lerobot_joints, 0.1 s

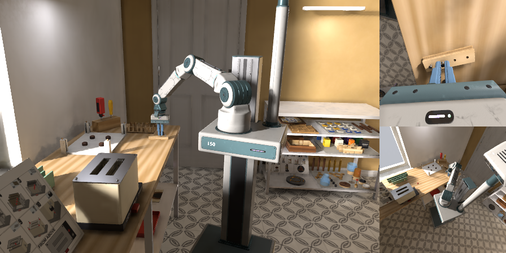R joints 131 71 19 67 -26 46 55, -267 -547 36, 0 0 -100, 32 -95 0, 8. Torso joints 598. Base. Camera 1325 303 623, -89 -36 -29, -38 92 1
{"j1.pos": 131.0, "j2.pos": 70.9, "j3.pos": 19.1, "j4.pos": 67.2, "j5.pos": -25.6, "j6.pos": 46.0, "j7.pos": 55.1, "grip.pos": 7, "t1.pos": 597.8, "forward.pos": 0.0, "left.pos": 0.0, "turn_left.pos": 0.0}

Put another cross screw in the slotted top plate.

{"j1.pos": 131.6, "j2.pos": 65.8, "j3.pos": 20.9, "j4.pos": 72.3, "j5.pos": -26.8, "j6.pos": 46.6, "j7.pos": 57.7, "grip.pos": 0, "t1.pos": 599.7, "forward.pos": 0.0, "left.pos": -0.1, "turn_left.pos": 0.0}
